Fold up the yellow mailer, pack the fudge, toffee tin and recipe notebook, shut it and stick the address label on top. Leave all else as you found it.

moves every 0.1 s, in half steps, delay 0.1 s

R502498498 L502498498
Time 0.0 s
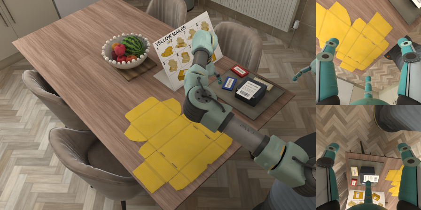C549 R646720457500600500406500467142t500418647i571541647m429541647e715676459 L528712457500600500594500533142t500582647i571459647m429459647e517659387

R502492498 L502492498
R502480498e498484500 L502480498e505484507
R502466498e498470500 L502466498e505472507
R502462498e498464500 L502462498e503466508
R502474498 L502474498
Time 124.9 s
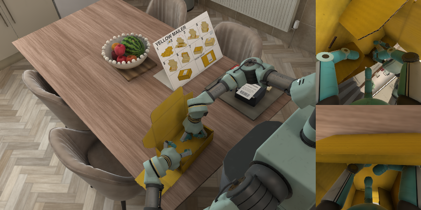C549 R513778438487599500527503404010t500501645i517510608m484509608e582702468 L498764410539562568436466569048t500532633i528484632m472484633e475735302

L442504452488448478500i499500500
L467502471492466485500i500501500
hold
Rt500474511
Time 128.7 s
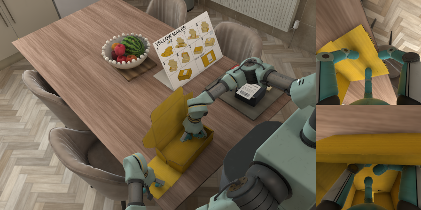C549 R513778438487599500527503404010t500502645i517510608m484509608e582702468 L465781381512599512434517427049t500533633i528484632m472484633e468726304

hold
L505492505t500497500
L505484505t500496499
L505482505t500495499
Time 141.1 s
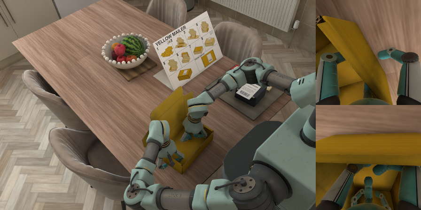C549 R513778438487599500527503404010t500501645i517510608m484509608e582702468 L488779408513599496434506425039t500532633i523486633m481487634e465719341

R506526499 L499502496m505505499
R506502499t500474511 Lm505506498
R506470499 Lm505506498
R504428501 Lm505506498
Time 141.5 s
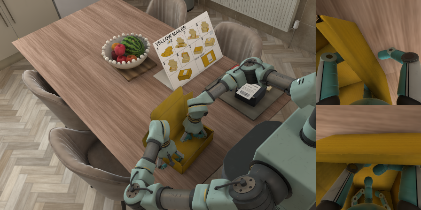C549 R513778438487599499528503404009t500500646i517510608m484509608e582702468 L488779408512599496434505425037t500532633i523486633m483487634e465719342

R502392500t500479506 Lm505506499
R501368484501496504500t500506498 L506496497500500500500m504504500
R501372465502488510500t500519494 L506496497m504504500
R494406438503476518500t500521493 Lm505504499
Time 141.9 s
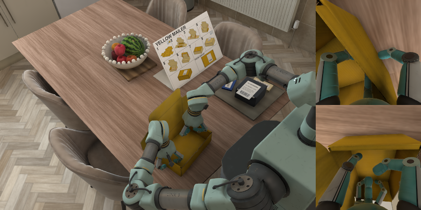C549 R513763438487599500528503404026t500475656i517510608m484509608e582692471 L487780407513599496434505425033t500533633i523487633m488492633e465719341

R488446411504466526500t500515494 L502498500m505504499
R481482381505454534500t500509496 Lm505504499
R478500360506446540500 Lm505504499
R478508348507440543500 Lt500496499i496502498m504503496
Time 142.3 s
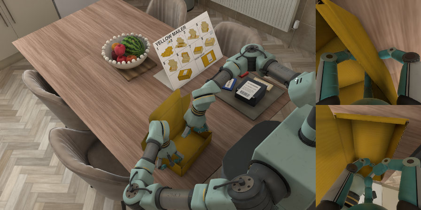C549 R511751424473596498544511411011t500497648i517510608m484509608e579687470 L487780407513599495434505425031t500534633i523487633m492494634e465719341

R479510352505442544500 Lt500490497i489506494m510507490
R485504395503458532500 Lt500484494i483510489m516510484
R496502446 Lt500484492i484509489m516511483
Li489506493m515512484
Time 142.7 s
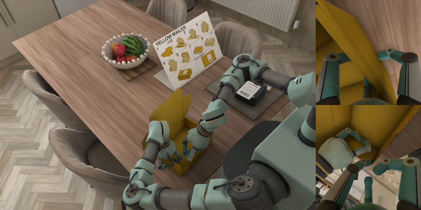C549 R506752399453588489566527430009t500500647i517510608m484509608e572695464 L487780407513599495434505425018t500528632i514492627m496495631e465719341

Lt500486494i489506495m517514485
Li489506495
Lt500486495i488506494m518513484
Lt500486493i486507491m520513481
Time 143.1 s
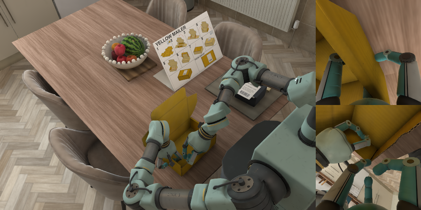C549 R506753397451587488567528432009t500500647i517510608m484509608e571696463 L487780407513599495434505425010t500523631i511495628m499497632e465719341

L504496497
Lt500486493i485507489
L504496497
hold
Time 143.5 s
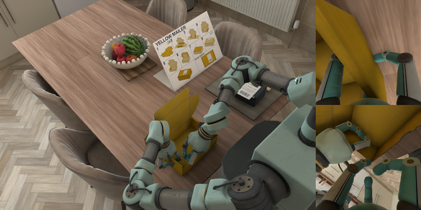C549 R506753397451587488567528432009t500500647i517510608m484509608e572696463 L488780407513599495434505425006t500520631i511497629m499498632e465719341

Lt500487493i483507488m519512480
hold
hold
R483508482500506500500
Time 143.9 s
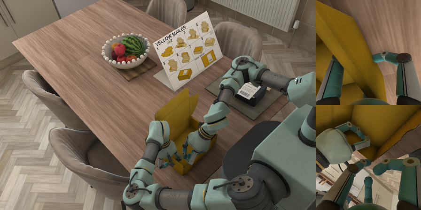C549 R506753397451587488567528432009t500500647i517510608m484509608e572696463 L488780407513599495434505425005t500518631i510497630m499498633e465719341

R469520468500510500500
R466532467500510500500
R480538477
R493532491
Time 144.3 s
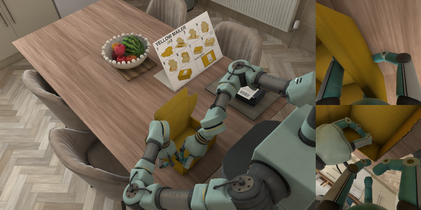C549 R502756394451587490565528429009t500500647i517510608m484509608e567699459 L488780407513599495434505425004t500518631i510497631m499498633e465719341

R502526498
R507524503
R509530505
R509532503 Lt500487492i483507486m520511479
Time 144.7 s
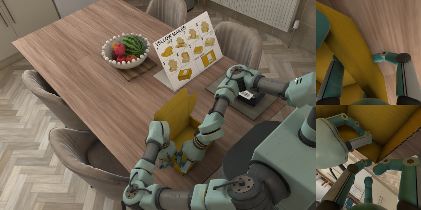C549 R500759392450586490564529429010t500501646i517510608m484510608e566702457 L488780407513599495434505425004t500518631i509497631m499498633e465719341

R509536503t500497502
R511538502
Rt500497503
Rt500497503
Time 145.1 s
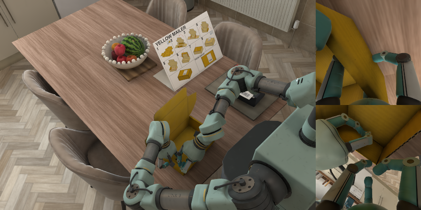C549 R500760392448585490563530429011t500502644i517510608m484510608e567703457 L488780407513599495434505425004t500518632i509497631m499498633e465719341

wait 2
R512540502t500496504
R512544502
R512546502
Rt500495505 Lm521510479
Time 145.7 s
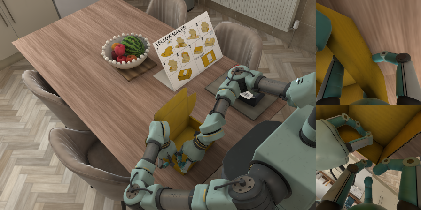C549 R499760393448585490563530429011t500503644i517510608m484510608e567703457 L488780407513599495434505425004t500518632i509497631m499498633e465719341

hold
Rt500494506
Rt500493506
Rt500492506
Rt500491506
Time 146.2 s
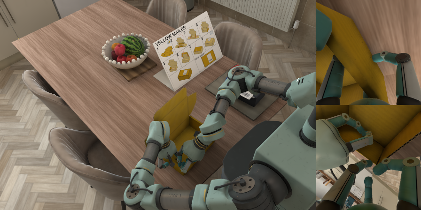C549 R499760393448585490563530429011t500503645i517510608m484510608e567703457 L488780407513599495434505425004t500518632i509496631m499498634e465719341

Rt500491507 Lt500488492i484507487m520509480
Rt500491507 Lt500490494i486506490m518508483
Rt500490506 Lt500491495i488505491m517507485
Rt500490506 Lt500492495i489505492m516506486
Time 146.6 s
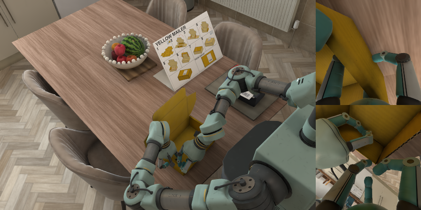C549 R500759392447584489563530429010t500502647i517510608m484510608e567703457 L488780407513599495434505425004t500517632i509496631m499498634e465719341

Rt500492504 Lt500493495i490504492m515506486
Rt500491505 Lt500493496i491504493m515506487
Rt500491504 Lt500494496
Rt500489505 Lm514505487
Lm514505488
Rt500491505 Li491504494
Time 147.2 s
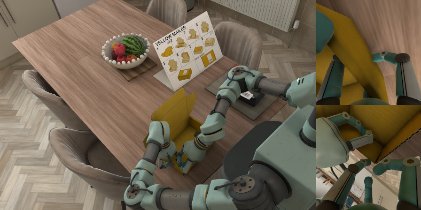C549 R500760392447584489563531429010t500499647i517510608m484510608e567704457 L488780407513599495434505425005t500518633i509496632m499497635e465719341

hold
Rt500492504
hold
hold
R507536503t500493505e497508494 Li492504494m514504488
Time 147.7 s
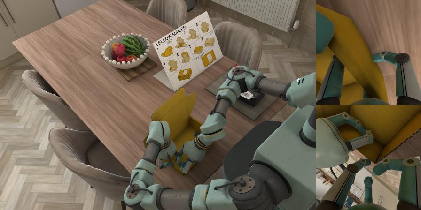C549 R500760392447584490563531429010t500499647i517510608m484510608e567704457 L488780407513599495434505425005t500517633i509496632m499497635e465719341

R506524501t500493505
R504510499
R504496499 Lm511509489
R502480500
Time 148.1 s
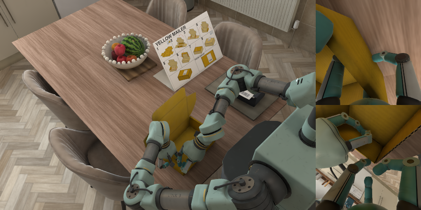C549 R500759392450586490564529429010t500499648i517510608m484510608e566702457 L488780407513599495434505425005t500517632i510496632m499497635e465719341

R502466500
R502466500t500498501 Lm511507490
Rt500505497
Rt500507496
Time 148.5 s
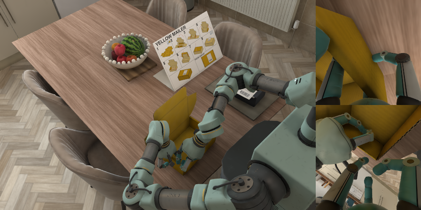C549 R500755392451587490564528428014t500493651i517510608m484510608e565698457 L488779407513599495434505425005t500518632i510496632m499497635e465719341

Rt500506496
hold
R502500500 Lt500492495i490504493m513509488
R504514501502502502500 Lt500487492i484508487m517512482
R507530503 Lt500486490i482509485m519513479
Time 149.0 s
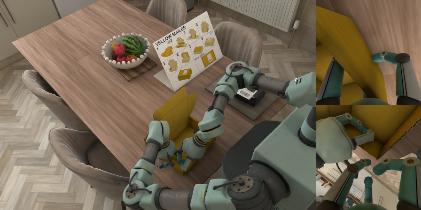C549 R500755392451587490564528428009t500500647i517510608m484510608e565698457 L488779407513599495434505425005t500518632i510496632m499497635e465719341

R509534503 Lt500485490
R507528503
R507522503
R507524503
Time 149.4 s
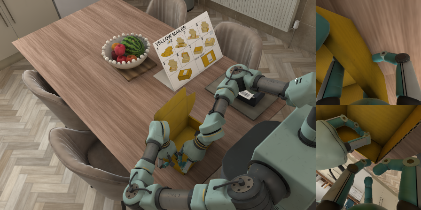C549 R500759393450586491563529428010t500501646i517510608m484510608e566701457 L488780407513599495434505425004t500517632i509496632m499498634e465719341

R507530503
R509536503
hold
R510536500t500498503
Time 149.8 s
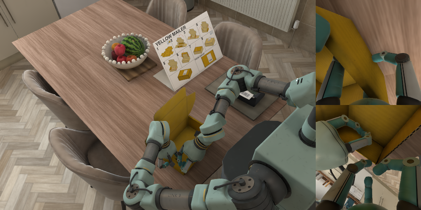C549 R500760393448585491563531428010t500502644i517510608m484510608e567702457 L488780407513599496434505425004t500517632i509496632m499498634e465719341

Lt500486489i483509484m519512480
hold
Rt500497504
Rt500496504
hold
R510538500t500495504
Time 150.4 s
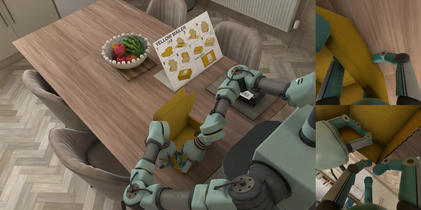C549 R500760393448585491562531428011t500502645i517510608m484510608e567703457 L488780407513599495434505425004t500517632i509496632m499498634e465719341

R510542500
R511546502t500495504 Lm519512481
Rt500494504
Rt500494505
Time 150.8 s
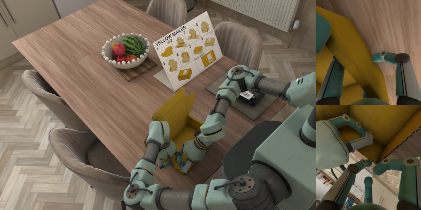C549 R500760393447584491562531428011t500502645i517510608m484510608e567703457 L488780407513599496434505425004t500517632i509496632m499497634e465719341

hold
Rt500494505
Rt500493505 Lt499485488
Lm519511482
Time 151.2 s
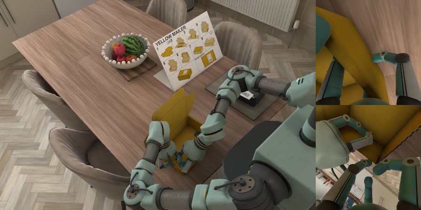C549 R500760393447584491562532429010t500502646i517510608m484510608e567703457 L488780407513599496434505425004t500517632i509496632m499497635e465719341

Rt500492505
Lt499486489i484508486m517510484
Lt499488490i486507488m515509486
Rt500492505 Lt499489492i488506490m513508489
Lt500492495i489505491m514510486
Rt500492505 Li490505492m513510487
Lt500493495m513509487
Rt500491505 Li491504493m512508488
Lt500493495
hold
Lm512508489
hold
Li492504494m511508489
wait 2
R506536501
R506524499
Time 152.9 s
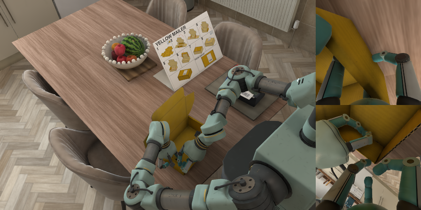C549 R500760393447584491562532429009t500500647i517510608m484510608e567703457 L488780407513599495434505425004t500517633i509496632m498498635e465719341

R504510497t500492504
R502496498e489484498
R502480498
R500466500t500494503
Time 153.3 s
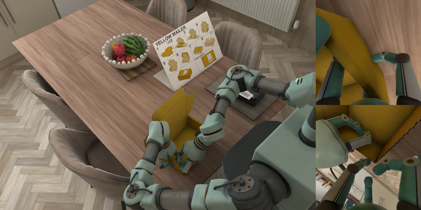C549 R500759392450586491563530428010t500498648i517510608m484510608e566702457 L488780407513599495434505425004t500518633i509496632m498498635e465719341

R502466498
Rt500505497
Rt500507496
hold
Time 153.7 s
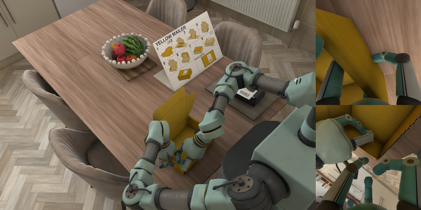C549 R500755392450586492563529428014t500493650i517510608m484510608e565697457 L488779407513599495434505425005t500518632i509496632m498498635e465719341

hold
R507514503 Lt500489493i487506489m515510484
R509528505500500498500t500501500 Lt500486491i483508485m519512479
R509534507 Lt500486490i483509484m520512478
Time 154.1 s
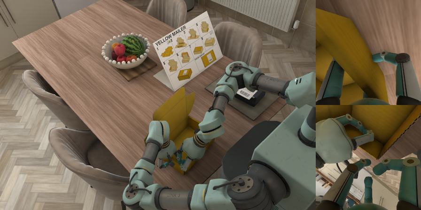C549 R500755392450586492563529428010t500499647i517510608m484510608e565698457 L488779407513599495434505425004t500518632i509496632m498498635e465719341

R507528505
R505524503 Lm520513478
R507528503t500498501
R509534503t500497502
